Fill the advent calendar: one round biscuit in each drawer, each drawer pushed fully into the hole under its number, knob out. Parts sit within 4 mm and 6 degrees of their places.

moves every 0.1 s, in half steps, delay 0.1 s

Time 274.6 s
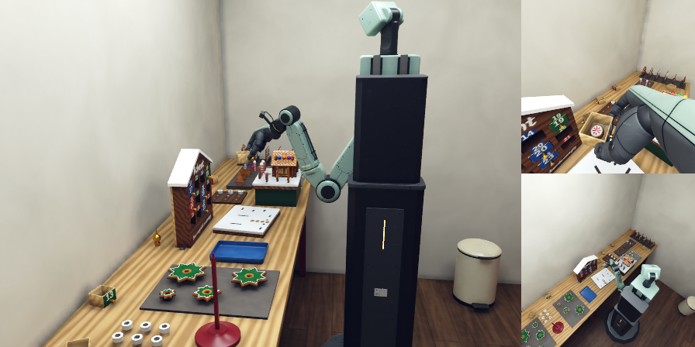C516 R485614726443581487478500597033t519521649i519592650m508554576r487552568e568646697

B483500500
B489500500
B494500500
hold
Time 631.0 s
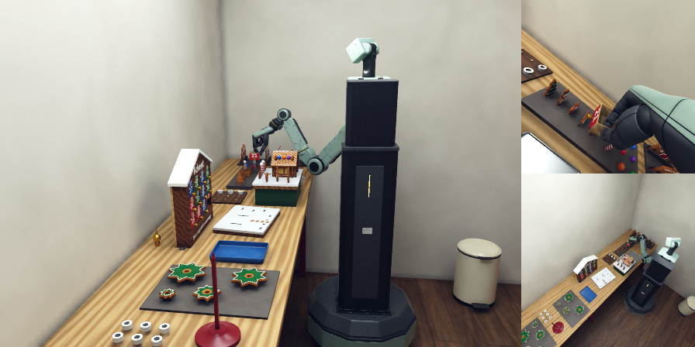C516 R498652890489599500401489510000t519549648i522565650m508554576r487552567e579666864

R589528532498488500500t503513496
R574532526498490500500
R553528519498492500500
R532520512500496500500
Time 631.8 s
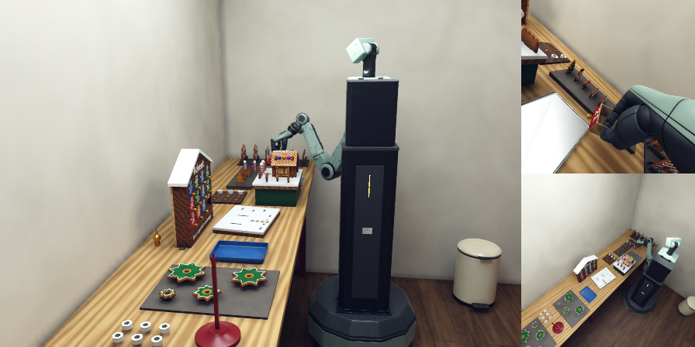C516 R521660899487599498401487499000t519549648i522565650m508554576r487552567e596674867

R500498500
R500492500e500492502
R500484500e500484500
R500474500e502474500
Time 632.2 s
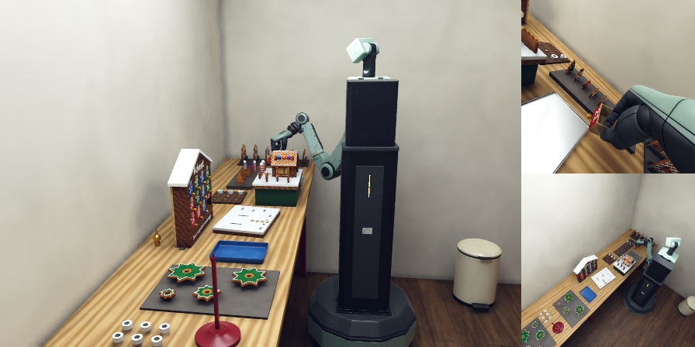C516 R521659899487599498401487499000t519549648i522565650m508554576r487552567e596674867

R500466500e502466500
R500458500e500460502
R500450500e497456505
R500450500e497456505
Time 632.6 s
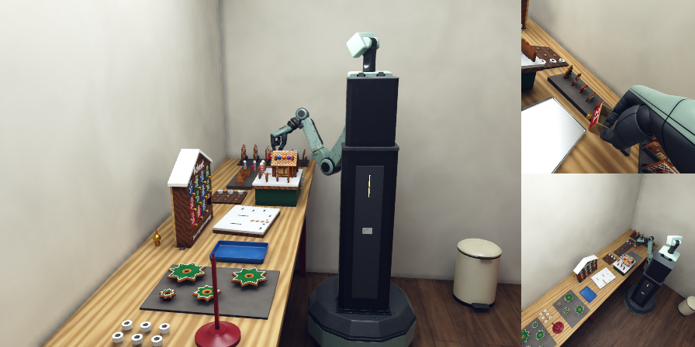C516 R521652899487599498401487499000t519549648i522565650m508554576r487552567e595666867

R500456500e500458502
R502460500e502460500
R502460500e502460500
R500460500e500460500
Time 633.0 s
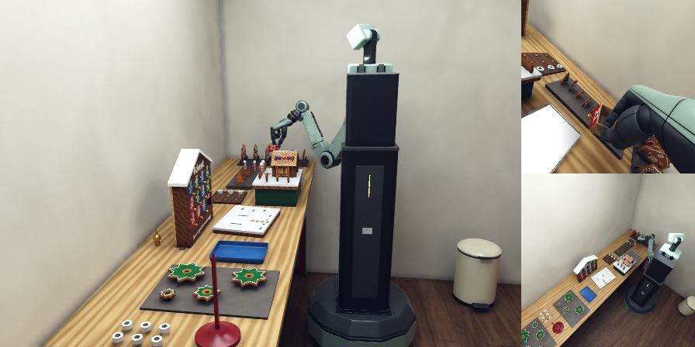C516 R521641899487599498401487499000t519549648i522565650m508554576r487552567e595656868

R500462500e500460498
R500460500e502460500
R500458500e500460502
R500460500e500462500
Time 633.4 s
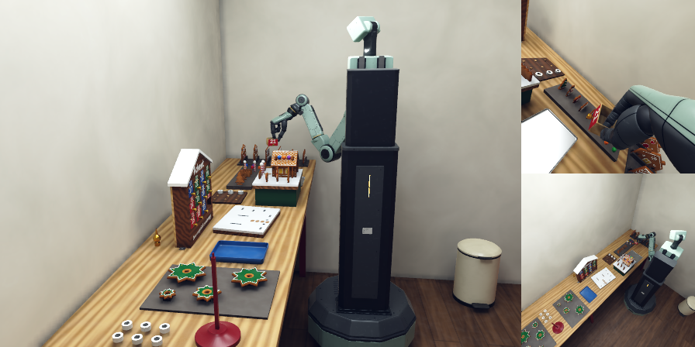C516 R521632899487599498401487499000t519549648i522565650m508554576r487552567e595647868

R500462498e502462499
R500460498t504513495i502486495e502460500
R500458500e500460502
R500462500e500462500
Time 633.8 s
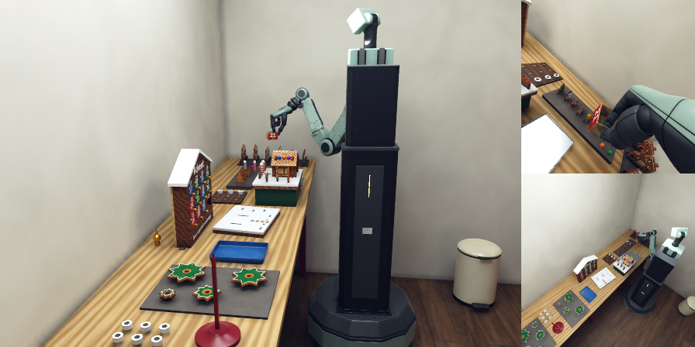C516 R521623899487599498401487499000t520549648i522565650m508554576r487552567e595639868

R500462500e502462500
R500462500e502460500
R500460500e502460500
R500460500e502460500
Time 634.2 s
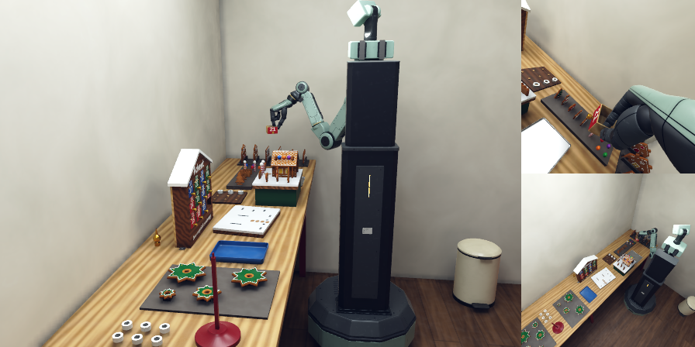C516 R521614899487599498401487499000t520549648i522565650m508554576r487552567e595630868

R500458500e500460500
R500460500e502460500
R500460500e502460500
R502466500e505462497
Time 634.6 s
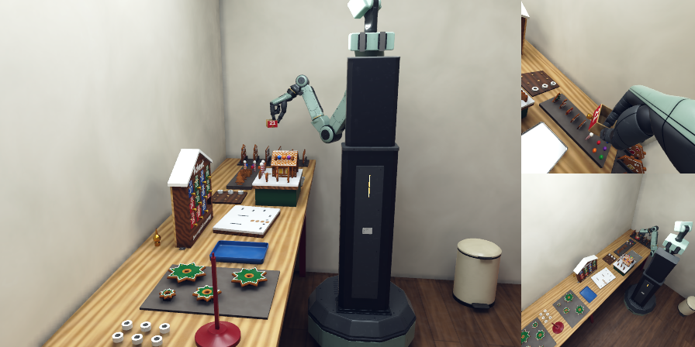C516 R521605899487599498401487499000t520549648i522565650m508554576r487552567e595620868

R502474500e508468494
R500482500e505478495
hold
hold
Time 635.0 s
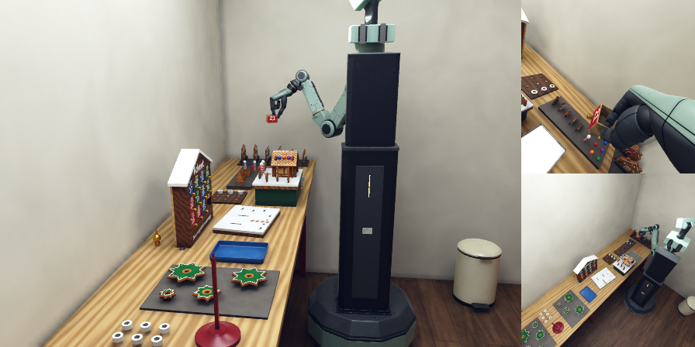C516 R521599899487599498401487499000t520549648i522565650m508554576r487552567e596613867

R500498500
hold
hold
R506508501
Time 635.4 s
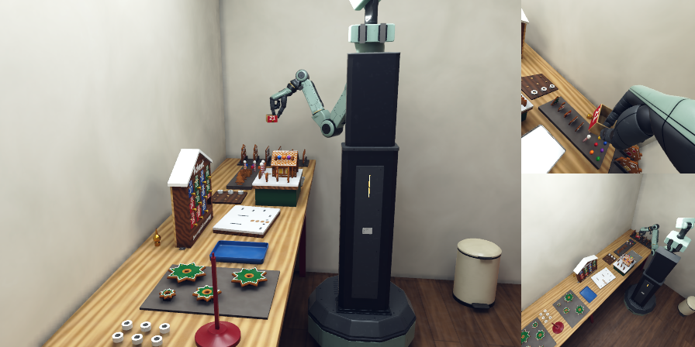C516 R521599899487599498401487499000t520549648i522565650m508554576r487552567e596613867

R514518503500498502500
R523534508500496502500
R530550512500496502500
R540566514500496502500
